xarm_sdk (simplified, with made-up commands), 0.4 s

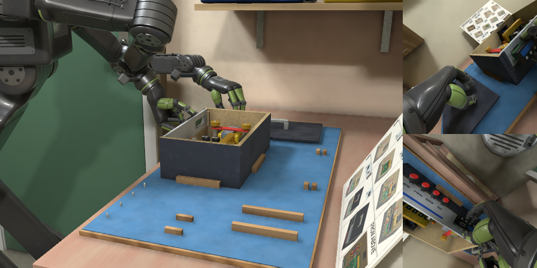R 436 -85 83, 91 -36 -20, -19 6 -98, 22, tips 15 27 124, 24 64 125, 6 64 125, -10 43 56, -22 41 51. L 565 23 61, 28 -30 -91, -63 66 -41, 18, tips 15 -31 124, 24 -63 126, 6 -63 125, -10 -40 66, -22 -39 59. Base. Camera 384 -1222 390, 7 95 -29, 100 -7 -1
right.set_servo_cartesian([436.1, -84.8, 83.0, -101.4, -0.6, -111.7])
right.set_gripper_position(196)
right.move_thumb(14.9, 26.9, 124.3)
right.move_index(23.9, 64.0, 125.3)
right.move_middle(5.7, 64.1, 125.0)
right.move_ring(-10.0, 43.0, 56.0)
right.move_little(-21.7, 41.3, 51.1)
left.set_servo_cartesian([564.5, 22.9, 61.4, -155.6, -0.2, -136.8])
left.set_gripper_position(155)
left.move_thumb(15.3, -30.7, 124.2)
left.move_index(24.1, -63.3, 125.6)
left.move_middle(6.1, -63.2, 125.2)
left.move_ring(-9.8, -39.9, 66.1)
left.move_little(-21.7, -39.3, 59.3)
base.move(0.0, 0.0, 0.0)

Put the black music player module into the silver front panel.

right.set_servo_cartesian([435.2, -87.9, 86.4, -101.3, -1.2, -112.0])
right.set_gripper_position(64)
right.move_thumb(16.1, 46.8, 118.3)
right.move_index(22.7, 55.0, 122.5)
right.move_middle(6.2, 54.8, 121.8)
right.move_ring(-10.1, 43.2, 55.8)
right.move_little(-21.2, 40.9, 51.4)
left.set_servo_cartesian([564.6, 22.8, 61.4, -155.7, -0.2, -136.8])
left.move_thumb(15.3, -30.4, 124.2)
left.move_ring(-9.9, -39.9, 66.2)
left.move_little(-21.2, -39.1, 59.5)
